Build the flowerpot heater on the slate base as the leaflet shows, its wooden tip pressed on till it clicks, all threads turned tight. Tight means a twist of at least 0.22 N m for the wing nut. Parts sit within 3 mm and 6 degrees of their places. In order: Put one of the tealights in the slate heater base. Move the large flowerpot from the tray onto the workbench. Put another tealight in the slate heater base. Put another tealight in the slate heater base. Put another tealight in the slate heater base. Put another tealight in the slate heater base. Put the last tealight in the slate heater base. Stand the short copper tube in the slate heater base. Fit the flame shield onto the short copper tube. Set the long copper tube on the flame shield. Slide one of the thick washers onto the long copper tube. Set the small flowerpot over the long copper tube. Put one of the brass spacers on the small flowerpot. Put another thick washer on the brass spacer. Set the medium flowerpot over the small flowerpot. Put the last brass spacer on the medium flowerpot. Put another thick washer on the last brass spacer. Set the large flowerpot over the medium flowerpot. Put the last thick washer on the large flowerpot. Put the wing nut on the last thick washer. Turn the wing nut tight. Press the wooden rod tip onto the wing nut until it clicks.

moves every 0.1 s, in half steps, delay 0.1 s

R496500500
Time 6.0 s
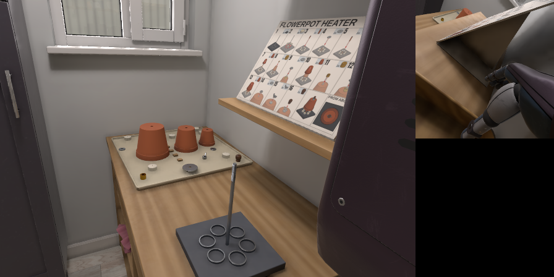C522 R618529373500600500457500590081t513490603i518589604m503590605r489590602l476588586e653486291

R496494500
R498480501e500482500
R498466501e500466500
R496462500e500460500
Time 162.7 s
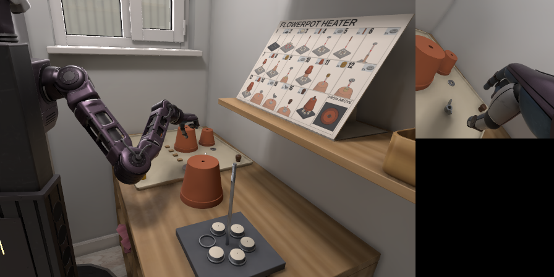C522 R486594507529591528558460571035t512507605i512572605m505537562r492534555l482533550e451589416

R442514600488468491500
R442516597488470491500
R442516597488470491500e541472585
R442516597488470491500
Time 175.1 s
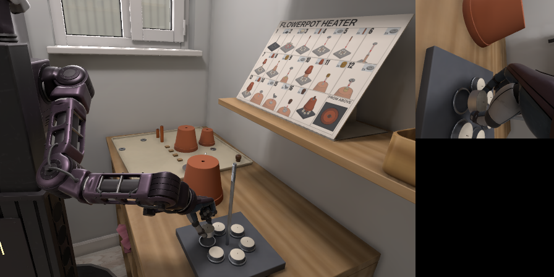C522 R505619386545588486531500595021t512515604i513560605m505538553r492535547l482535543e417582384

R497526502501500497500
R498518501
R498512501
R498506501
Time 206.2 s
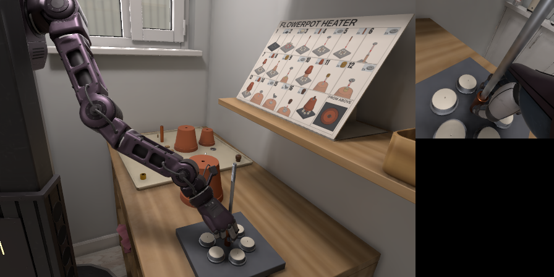C522 R519621383525595520564500423015t512524605i520552605m505552605r492536547l482535543e434550409

R491488496t500495499i500505500r500499505l501498504
R483476491t500499500r500499503l500499503
R468470484r500500502
R457472476r500500502l500500503
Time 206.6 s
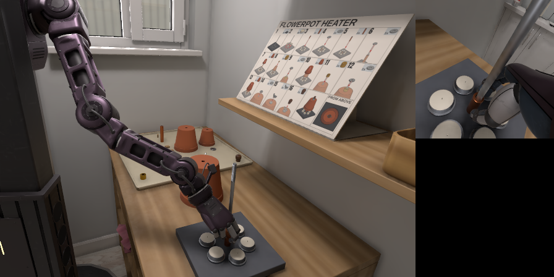C522 R518619382525595520564500423031t513517604i520561605m505561605r492534551l482533546e431551407

R458478478
R468484484r500500502
R483490494r500500502l500500501
hold
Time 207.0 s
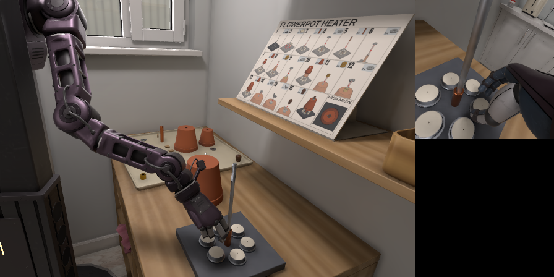C522 R510614378525595520564499423030t513518604i520560605m505561605r492534554l482533549e421551402

R498498501
hold
hold
Ri500502500
Rt499494501i498509501m499493497
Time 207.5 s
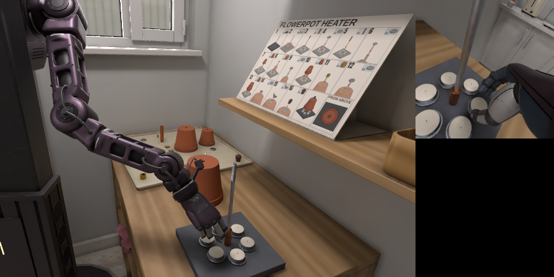C522 R509614377525595520564500423030t513518604i520560605m505561605r492534555l482533550e420551402

Rt499484501i496519501m499482483
Rt500476499i495523499m500477467
Rt501478498i495518497m500485464
Ri496510498m501495477
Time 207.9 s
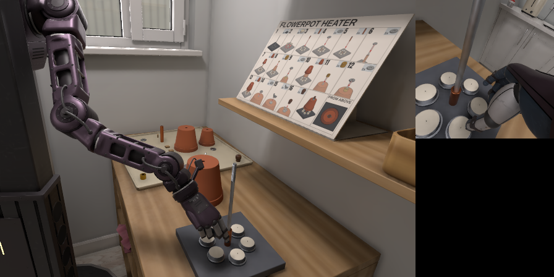C522 R509614377525595520564500423049t512499605i516583606m504538579r492534555l482533550e420551402

Rm501499492
Rm500500497
hold
R499488503t500502501i500497501
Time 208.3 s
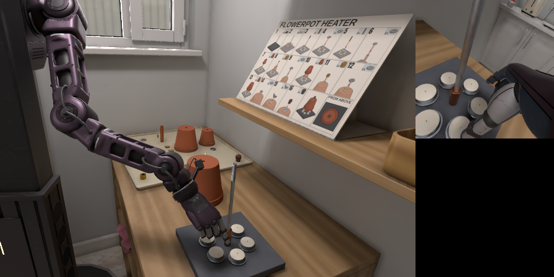C522 R509614377525595520564500423060t513490603i513587604m505536563r492534555l482533550e420551402

R502468503t500508502i500492502m500500498r500500499
R506442503t500503501i500497501m501500500r500500501
R510416506502498499500t500509502i500492501m500500499r500500499l501500499
R514400508t500499500i500506499m500500501r500500501l501500501
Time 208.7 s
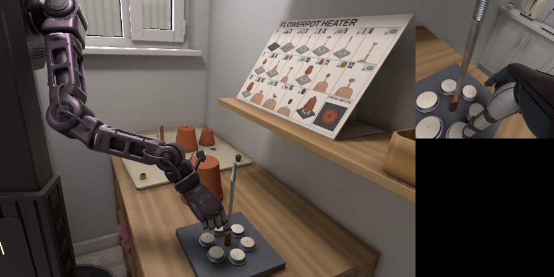C522 R511605378525595520564499423051t513494605i513581606m505536562r492534555l482533550e419550400

R514392508503496498500
R516388507l500500501
R515388510502496499500
R515392519502496499500
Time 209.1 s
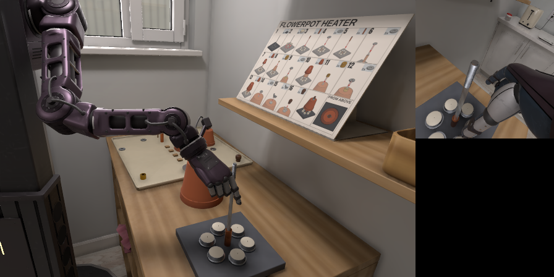C522 R514583379526594522565500424054t513494605i513585605m505536562r492534556l482533550e419545393

R514396533503496498500
R512414558503494498500
R506442584503488498500
R502476600503484498500
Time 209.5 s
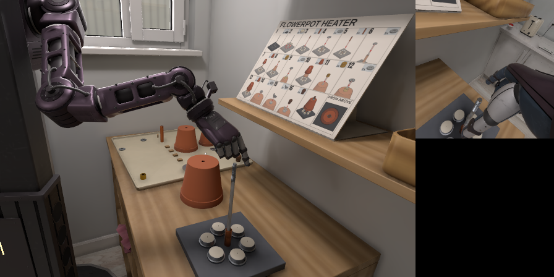C522 R517563387526593525568500427055t513493604i513586605m505536562r492534556l482533550e422538389

R497506608503484498500
R493526605503486498500
R490536607503486498500
R489540605503488498500
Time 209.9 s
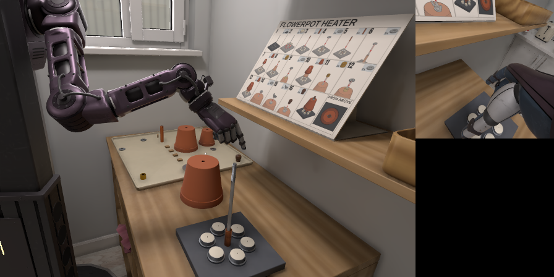C522 R517565409525592530576501435055t513493604i513586605m505536562r492534556l482533550e424543394

R490540604503488498500
R492540603503488498500e507530540
R490542604503486498500
R489542603502486499500
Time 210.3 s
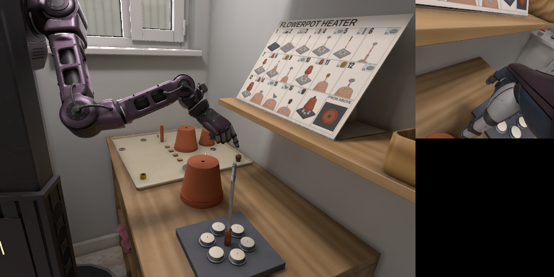C522 R515574431523591534581501441055t513493604i513586605m505536562r492534556l482533550e425550403

R490540604502488499500
R490540604503488498500
R490542604503488498500
R487542602502488496500
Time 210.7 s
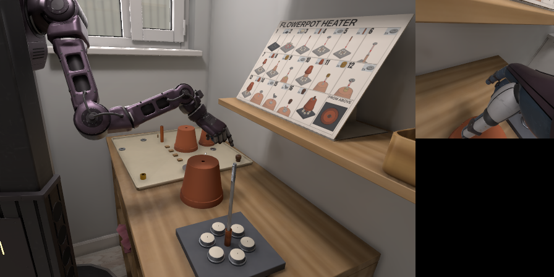C522 R514583453521590537586501449055t513493604i513586605m505536562r492534556l482533550e426557414

R483542599502488496500e501518550
R470544593503484498500
R451546583502480499500
R430546567502478499500
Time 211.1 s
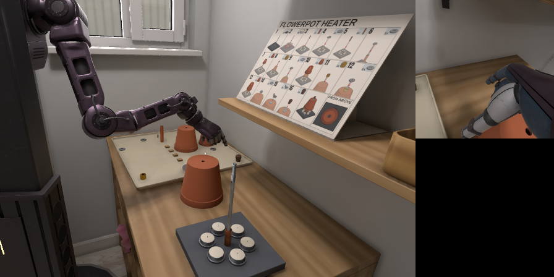C522 R509593473518589541591501459055t513493604i513586605m505536562r492534556l482533550e425561424

R414546551503476498500
R406542537503476498500
R405540527502476499500
R418534521502478499500e452500477
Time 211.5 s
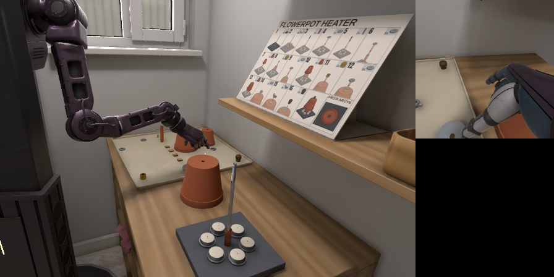C522 R491602483512589545597500474055t513493604i513586605m505536562r492534556l482533550e414565425

R438526517503484501500e473496476
R462516510501492502500e490496483
R482506505500496500500e499498489
hold
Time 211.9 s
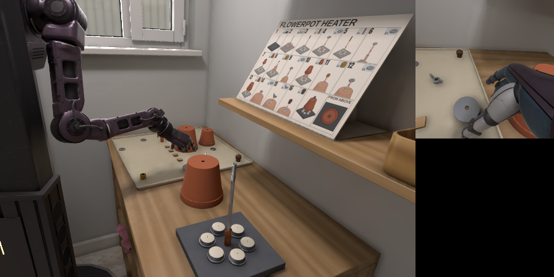C522 R480607486508588546599500484055t513493604i513586605m505536562r492534556l482533550e406564421

hold
hold
R506518506
R515538514
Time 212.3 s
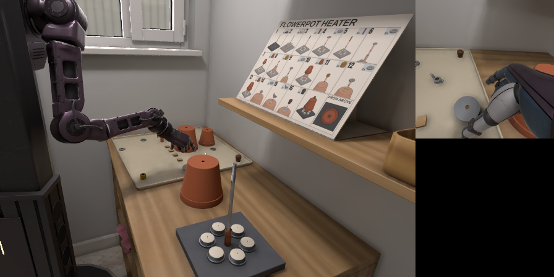C522 R480607486508588546599500484055t513493604i513586605m505536562r492534556l482533550e406564420

R522560522
R527572528
R524570523500500500500
R519560517
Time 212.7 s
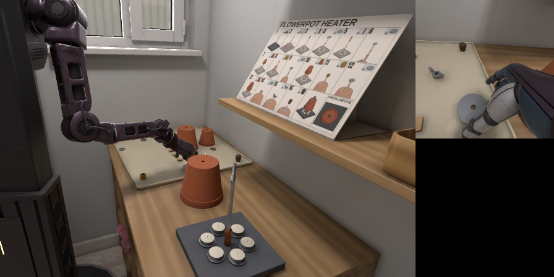C522 R485620491507588547599500485055t513493604i513586605m505536562r492534556l482533550e410566427

R509546508
R502534503
R498518501
hold
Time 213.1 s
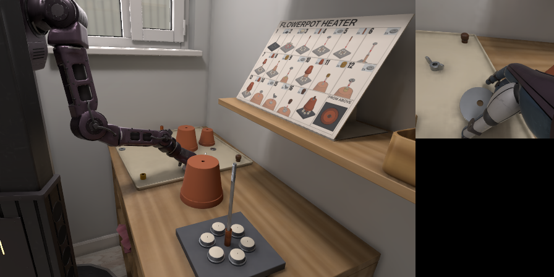C522 R487630493507588547599500485055t513493604i513586605m505536562r492534556l482533550e413567434

hold
R497502499t500505500i500494501
R497504499
Rt499504500i499494500
Rt499504500i499496500
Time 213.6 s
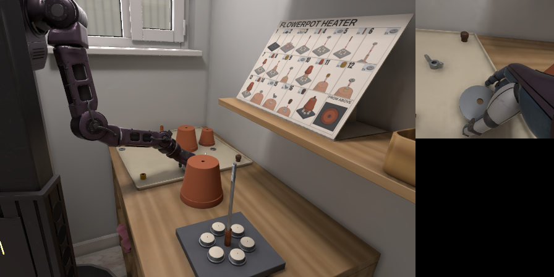C522 R487630492507588547599500485049t513497605i513581606m505536562r492534556l482533550e413567435

Rt500504500i500497500
Rt500504500i500496500
Rt500504500
Rt500499500i500500499
Rt500504500i500497500r500500499l500500499
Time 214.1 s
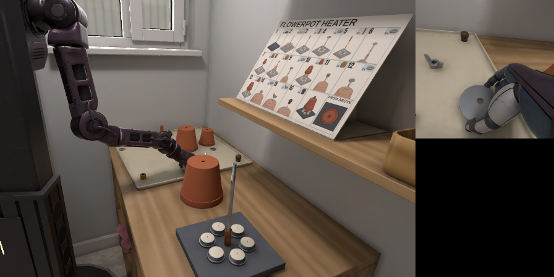C522 R487630492507588547599500485041t512502605i512576605m505536562r492534556l482533550e413567435

Rt501509501i501492501m500500498r500500498l500500498
Rt501512500i501488501m500500497r500500497
Rl501500498
Rt500512500i500489500m500500497r500500498l501500498
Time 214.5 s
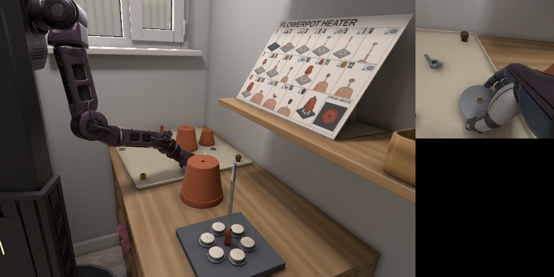C522 R487630492507588547599500485039t513504605i513574606m505537560r492534553l482533548e413567435

Rr500500498
R498496501m500500497r500500498l500500498
R498480501r500500498l500500498
R497460499
R501442490500504500500t501511500i501489500m500500498r500500498l500500498e504492470
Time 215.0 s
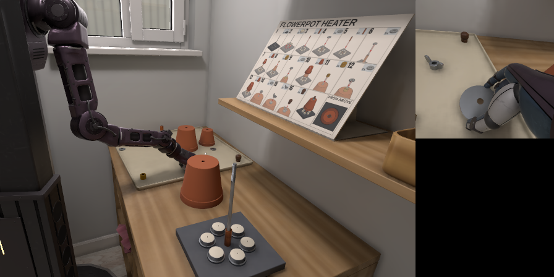C522 R487629493507588546599500485039t512504605i512574606m505537557r492534551l482533546e412567434

R508428477500508500500e504490466
R515416466500512500500e503490464
R519410457500516500500m500501498r500501499l500501499
R521408451500518500500
